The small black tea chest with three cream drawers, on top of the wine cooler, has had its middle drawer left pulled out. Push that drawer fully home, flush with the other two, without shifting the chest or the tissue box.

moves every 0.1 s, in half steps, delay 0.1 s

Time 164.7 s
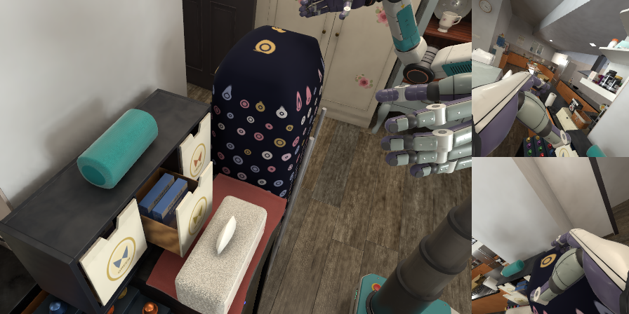C543 R564574471441529425422503563093t515490622i521603619m504605623r487605619l472601598e665623497 L545548320409533525534523591093t515510622i521397619m504395623r487394619l472399598e623590273

hold
L500506502498502500500t500496500i500503501m500504500r500504500l500502501
L496518508494504500500t500493500i500506502m500507500r500507500l500505503
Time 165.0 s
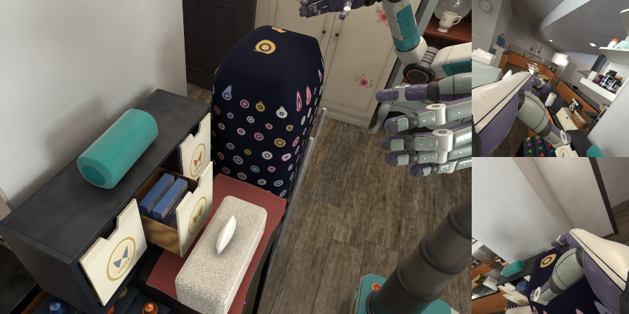C543 R564574471441529425422503563093t515490622i521603619m504605623r487605619l472601598e665623497 L545548321409533525534524591093t515510622i521397619m504395623r487395619l472399598e623590273

L491536514490508500500t500490500i500509503m500510500r500510500l500507504
R502498500 L487554521486512499500t500490500i500510503m500511500r500510500l500506503
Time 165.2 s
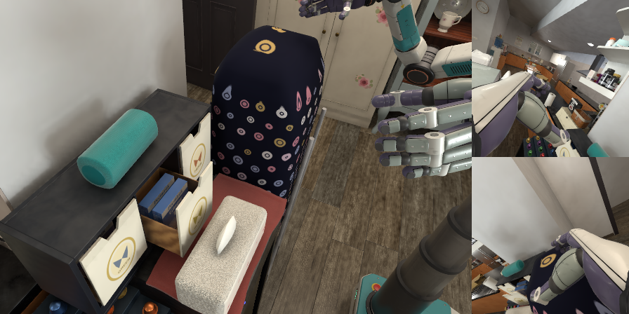C543 R564574471441529425422503563093t515490622i521603619m504605623r487605619l472601598e665623497 L544551322410534526536526590089t515504622i521401620m504400623r488400620l472402600e623592273

L481570527480514499500t500489500i500511502m500511500r500511500l501507503
L477582533476518499500t500489500i500511501m500511500r500511500l501508503e532544501
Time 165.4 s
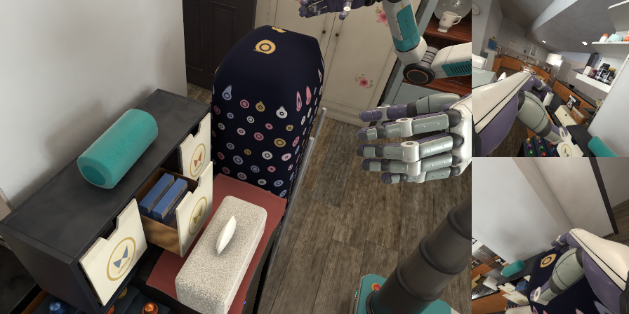C543 R564574471441529425422503563093t515490622i521603619m504605623r487605619l472601598e665623497 L543558324411537528540531586075t515498622i521407622m504407623r488407620l472406602e625597274

L475590537474520499500t500490500i500511501m500511500r500511500l501509503e536538499
L473592537474520499500t500493500i500510500m500511500r500511500l500509503e532530499
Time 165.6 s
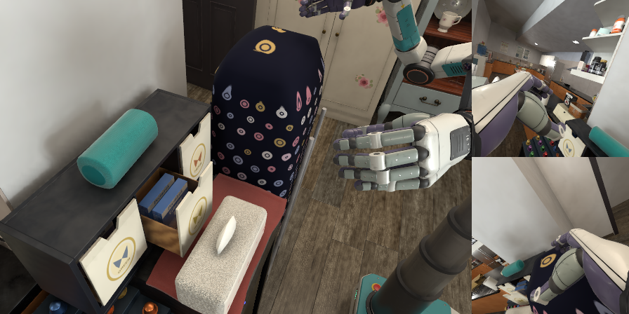C543 R564574471441529425422503563093t515490622i521603619m504605623r487605619l472601598e665623497 L540567328414540530546539580061t515491622i521415623m504414623r488414620l472411604e628601274

L471590537474520499500t500494500i500510500m500511500r500511500l500510502e524520497
L469590539474520499500t500495500i500509500m500511500r500511500l500510502e516508495
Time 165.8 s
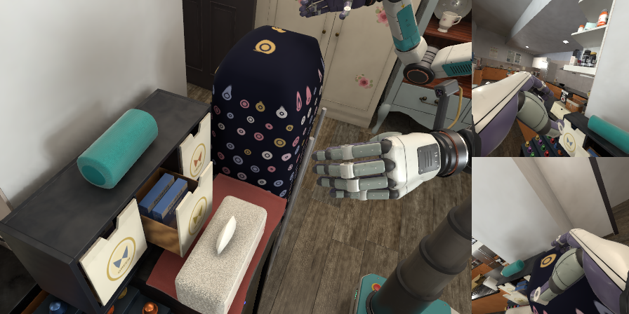C543 R564574471441529425422503563093t515490622i521603619m504605623r487605619l472601598e666623497 L537578332416544532552547572050t515487622i521421623m504421623r488421620l472417606e631605274

L467588539474520499500t500494500i500509500m500511500r500511500l500510501e506498496
L463586537474520499500t500493500i500509500m500511500r500511500l500509501e494490498
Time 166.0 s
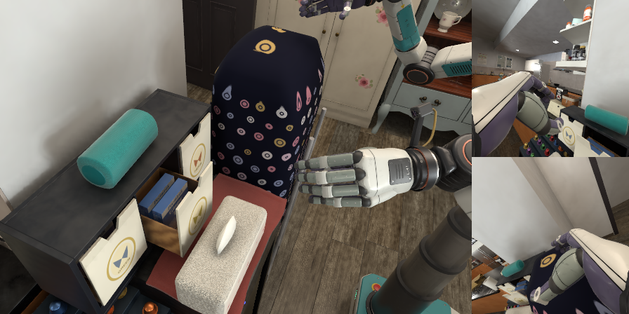C543 R564574471441529425422503563093t515490622i521603619m504605623r487605619l472601598e665624497 L533588337419548534557553562040t515483622i521427623m504428623r488428620l472424607e633606273

L461586537474520499500t500492500i500507500m500506500r500506500l500509500e482484501
L459584540474520499500t500492500i500507500m500506500r500506500l500505500e472482503
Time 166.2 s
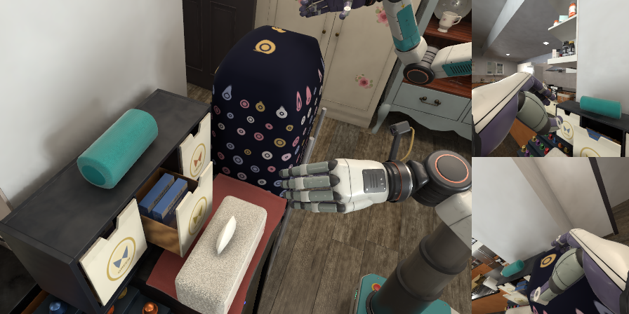C543 R564574471441529425422503563093t515490622i521603619m504605623r487605619l472601598e665623497 L529597341422552535562559552030t515479622i521433623m504435623r488435620l472430608e632604273

L455582540472522499500t500491500i500506499l500502500
L451580538472520499500t500493500l500503500
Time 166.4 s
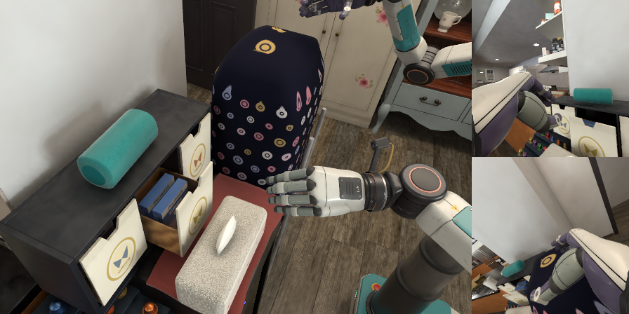C543 R564574471441529425422503563093t515490622i521603619m504605623r487605619l472601598e666623497 L525607345425556535566563541022t515474622i521437623m504438623r488438620l472434608e629603274

L449578538474520499500t500494500l500504500
L445576540476520499500i500498500
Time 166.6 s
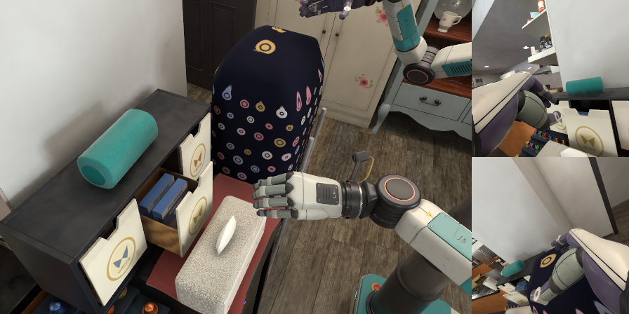C543 R564574471441529425422503563093t515490622i521603619m504605623r487605619l472601598e665623497 L519616349428560535569566529015t515470622i521440622m504440623r488439620l472435608e625603276

L443566538476518499500t501489496i500503499m500503498
L443556534478516499500t500498500i500498501m500500499
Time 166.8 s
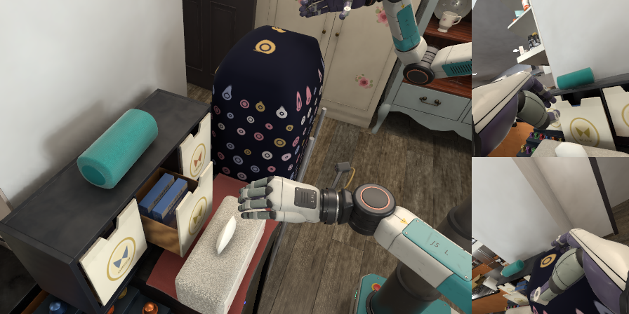C543 R564574471441529425422503563093t515490622i521603619m504605623r487605619l472601598e665623497 L513625354431564534571568517013t515467622i521439622m504440623r488439620l472437608e621608280

L449544528480514499500t500498500m500501500
L457532522484512499500t501490496i499503499m500503499
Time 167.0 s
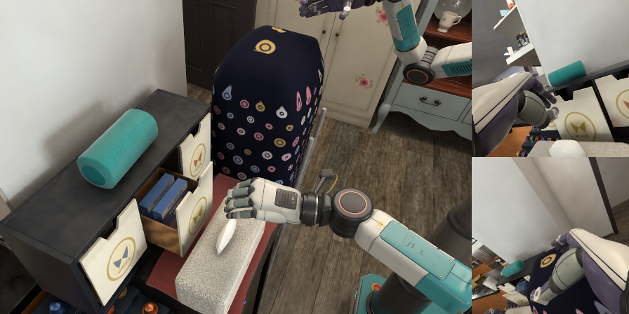C543 R564574471441529425422503563093t515490622i521603619m504605623r487605619l472601598e665623497 L507632357433567533572569507008t516463621i521439622m504441622r488439620l472437608e617612285

L467520515490510500500t502477490i499511497m500506498
L474512509494506500500t499504501i500501500m500498501
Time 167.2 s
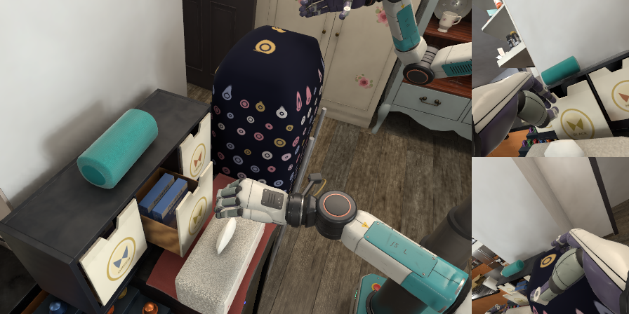C543 R564574471441529425422503563093t515490622i521603619m504605623r487605619l472601598e665623497 L503635359435569532573568500001t516458619i521441622m504443622r488439620l472437608e614614289

L484506505496502500500
hold
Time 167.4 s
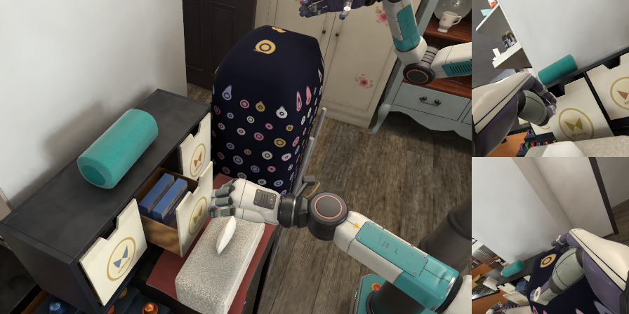C543 R564574471441529425422503563093t515490622i521603619m504605623r487605619l472601598e665623497 L501636360436570532573568497000t516457619i521441622m504443622r488439620l472437608e612614291

hold
L502496500500500500500
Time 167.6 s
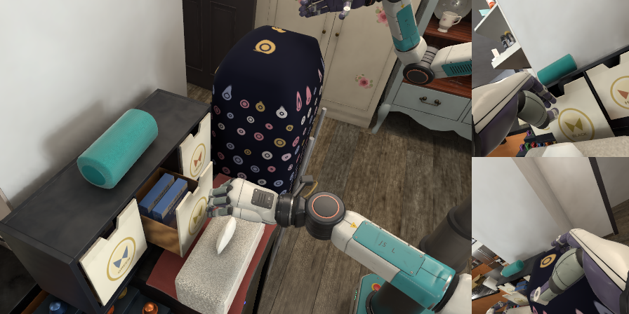C543 R564574471441529425422503563093t515490622i521603619m504605623r487605619l472601598e665623497 L500637361436570531573568496009t515464622i521440622m504440623r488439620l472437608e611615291

hold
hold
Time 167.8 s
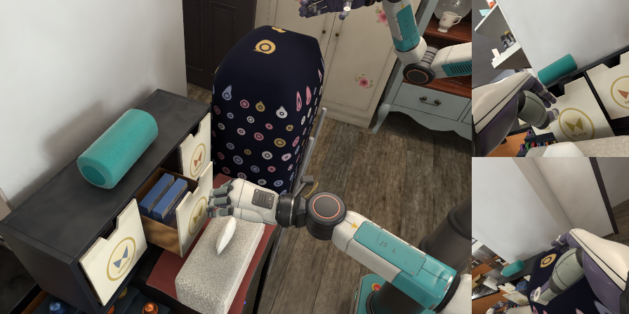C543 R564574471441529425422503562093t515490622i521603619m504605623r487605619l472601598e665623497 L500636360436570531573568496010t515465622i521440622m504440623r488439620l472437608e612614291

R498500500 L500500500
R498500502 L498502504
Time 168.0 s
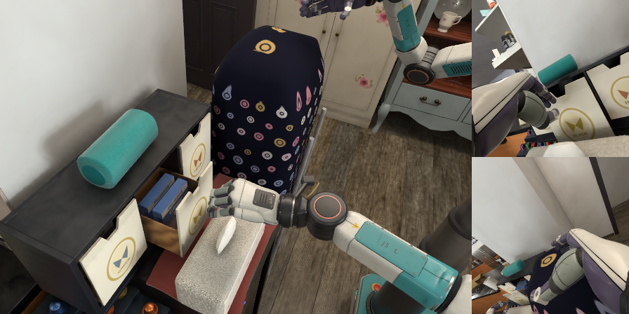C543 R564574471441529425422503563093t515490622i521603619m504605623r487605619l472601598e666623497 L501636360436570531573568496010t515465622i521440622m504440623r488439620l472437608e612614291

L498506508
L499514514
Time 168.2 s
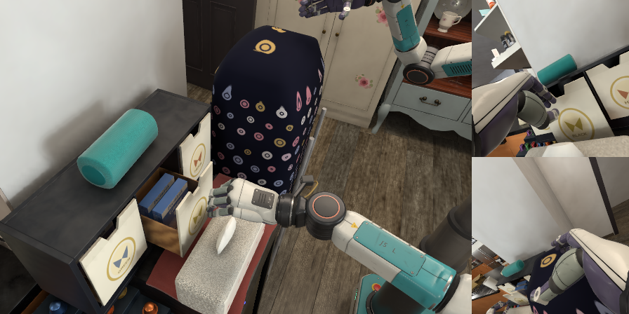C543 R564574471441529425422503563093t515490622i521603619m504605623r487605619l472601598e665623497 L500637361436570531573568496010t515465622i521440622m504440623r488439620l472437608e611615291

L497526518e495518518
L493530522
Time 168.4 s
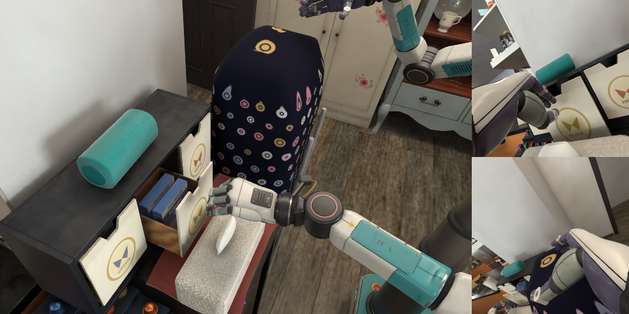C543 R564574471441529425422503563093t515490622i521603619m504605623r487605619l472601598e665623497 L500639363436570531573568496010t515465622i521440622m504440623r488439620l472437608e611616293

L485526527
L477520527
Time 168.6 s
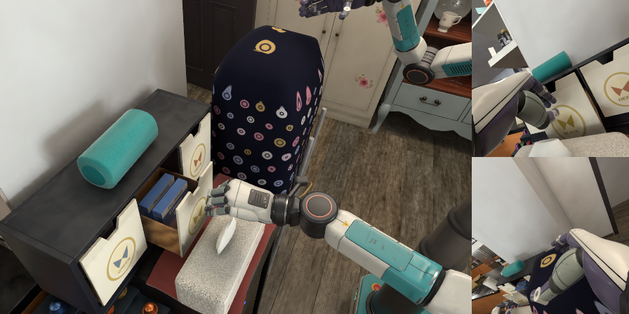C543 R564574471441529425422503563093t515490622i521603619m504605623r487605619l472601598e665624497 L499642365436570531573568496010t515465622i521440622m504440623r488439620l472437608e610619296

L469512523
L463504519
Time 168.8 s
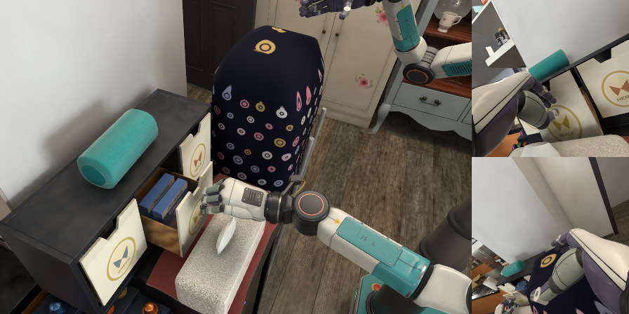C543 R564574471441529425422503563093t515490622i521603619m504605623r487605619l472601598e665624497 L496644368436570531573568496010t515465622i521440622m504440623r488439620l472437608e608621300

L461498518
L461498520
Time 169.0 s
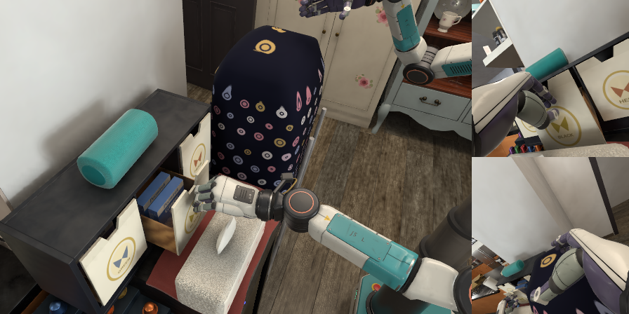C543 R564574471441529425422503563093t515490622i521603619m504605623r487605619l472601598e665624497 L491645370436570531573568496009t515465622i521441622m504440623r488439620l472437608e606622304

L461498520
L461498520i500498500
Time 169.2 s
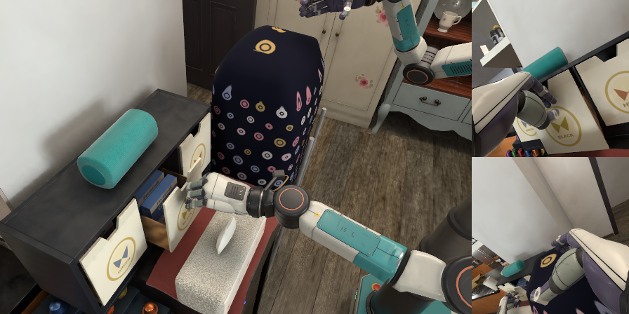C543 R564574471441529425422503563093t515490622i521603619m504605623r487605619l472601598e665624497 L487645372436570531573568496009t515465622i521441622m504440623r488439620l472437608e603622308

L467498515
L474498511
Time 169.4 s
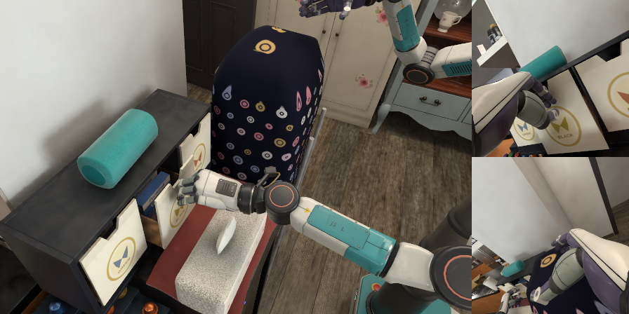C543 R564574471441529425422503563093t515490622i521603619m504605623r487605619l472601598e665624497 L482645374436570532573568496009t515465622i521441622m504440623r488439620l472437608e600622312

L482498507i500498501
L490498504
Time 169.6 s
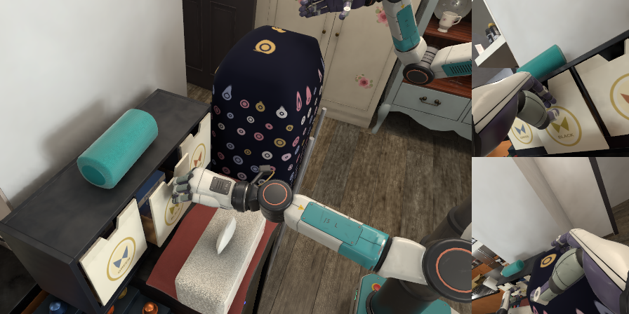C543 R564574471441529425422503563093t515490622i521603619m504605623r487605619l472601598e665624497 L480645375436570531573568496010t515465622i521441622m504440623r488439620l472437608e598622315

L496500502i501497501
hold
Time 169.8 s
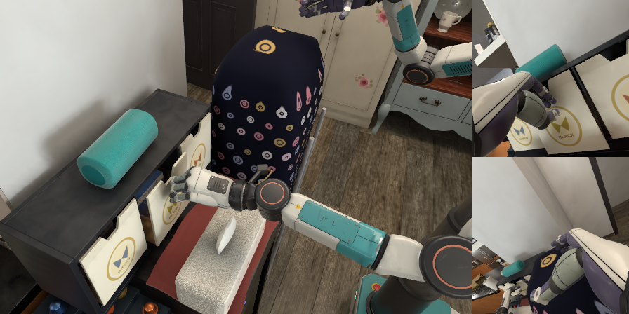C543 R564574471441529425422503563093t515490622i521603619m504605623r487605619l472601598e665624497 L479645376436570531573568496010t515465622i521440622m504440623r488439620l472437608e597621317

hold
L500498502
L496498504i500499500
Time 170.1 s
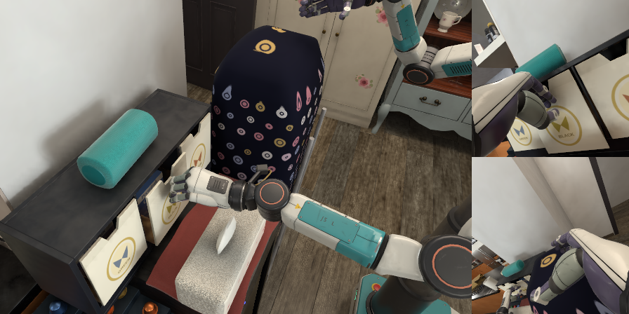C543 R564574471441529425422503563093t515490622i521603619m504605623r487605619l472601598e665624497 L479645376436570531573568496010t515465622i522439622m504440623r488439620l472437608e597622317

L492498504
L490500504
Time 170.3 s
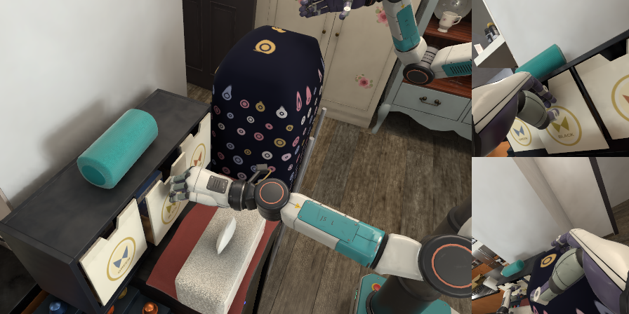C543 R564574471441529425422503563093t515490622i521603619m504605623r487605619l472601598e665624497 L478645376436570531573568496010t515465622i522439622m504440623r488439620l472437608e597621318

L490500504
L492500504i499499500
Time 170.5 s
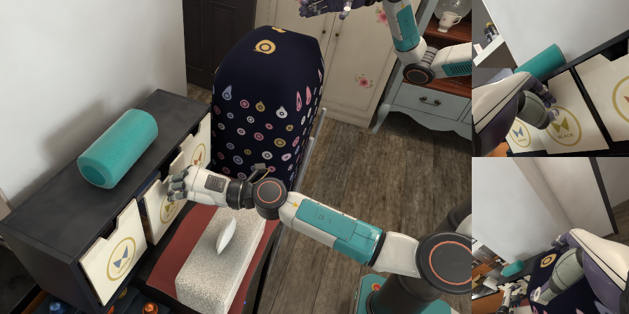C543 R564574471441529425422503563093t515490622i521603619m504605623r487605619l472601598e665624497 L477645376436570531573568496010t515465622i521439622m504440623r488439620l472437608e596621319

L492500502
L494498502
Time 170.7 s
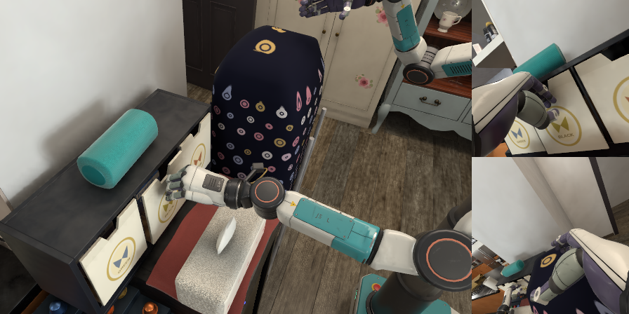C543 R564574471441529425422503563093t515490622i521603619m504605623r487605619l472601598e665624497 L476645377436570531573568496010t515465622i521439622m504440623r488439620l472437608e595621320

L494498502
L494498502
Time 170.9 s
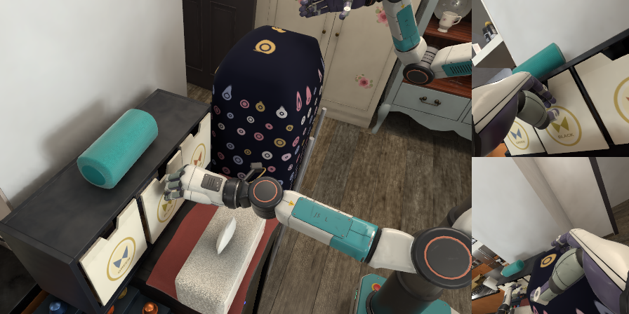C543 R564574471441529425422503563093t515490622i521603619m504605623r487605619l472601598e665624497 L476645377436570531573568496010t515465622i521440622m504440623r488439620l472437608e595621321

hold
L498498502i501499500
